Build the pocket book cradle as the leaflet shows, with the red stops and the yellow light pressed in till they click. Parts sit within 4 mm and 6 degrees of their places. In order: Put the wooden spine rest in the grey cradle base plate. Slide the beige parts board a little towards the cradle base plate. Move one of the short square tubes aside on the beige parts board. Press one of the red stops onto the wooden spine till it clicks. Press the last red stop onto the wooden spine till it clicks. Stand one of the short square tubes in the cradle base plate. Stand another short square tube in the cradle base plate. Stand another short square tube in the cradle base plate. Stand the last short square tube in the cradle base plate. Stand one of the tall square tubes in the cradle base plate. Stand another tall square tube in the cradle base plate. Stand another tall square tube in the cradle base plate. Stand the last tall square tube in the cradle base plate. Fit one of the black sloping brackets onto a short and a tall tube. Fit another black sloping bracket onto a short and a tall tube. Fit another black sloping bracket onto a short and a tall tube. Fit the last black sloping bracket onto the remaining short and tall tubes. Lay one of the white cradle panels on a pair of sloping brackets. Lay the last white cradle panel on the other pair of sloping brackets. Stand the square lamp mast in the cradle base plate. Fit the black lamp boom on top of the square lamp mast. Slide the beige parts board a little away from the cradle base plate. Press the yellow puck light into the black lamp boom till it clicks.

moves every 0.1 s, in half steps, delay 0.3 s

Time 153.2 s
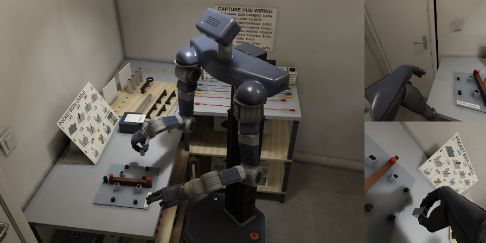C536 R434784578506596526404499529015t515531624i524560625m507561625r490542556l478542551e489773618 L466764482455580538586528543096t515512623i523394624m506394625r490460566l479461560e559772518

R505528422498494500500t503516495i499492498r500501500
R504540458
R504538487
R502522500
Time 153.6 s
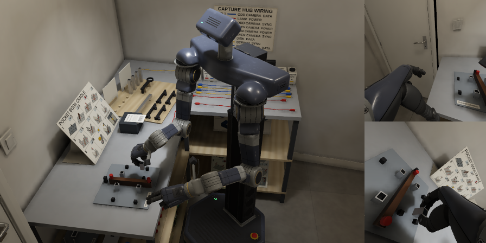C536 R435789557504597525403498523015t515531624i524560625m507561625r490542556l478542551e484771606 L466764482455580539586528543096t515512623i523394624m506394625r490460566l479461560e559772518

hold
hold
hold
hold
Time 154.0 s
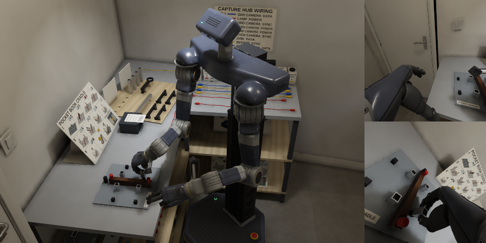C536 R436795553504597525403499523015t516531624i524561626m507561625r490543556l478542551e484771604 L466764482455580538586528543096t515512623i523394624m506394625r490460566l479461560e559772518

hold
R501498506
hold
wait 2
R500500502500498500500
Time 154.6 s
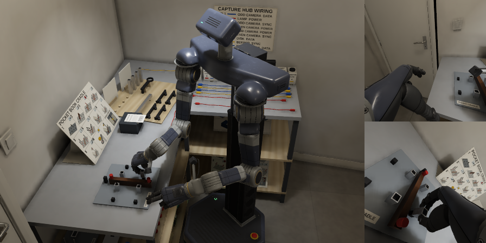C536 R436795553504597525403499523015t516531624i524561626m507561625r490543556l478542551e484771605 L466764482455580539586528543096t515512623i523394624m506394625r490460566l479461560e559772518

hold
R500502502498498498500
R501502504498496498500
R501502504498496500500
R500502502
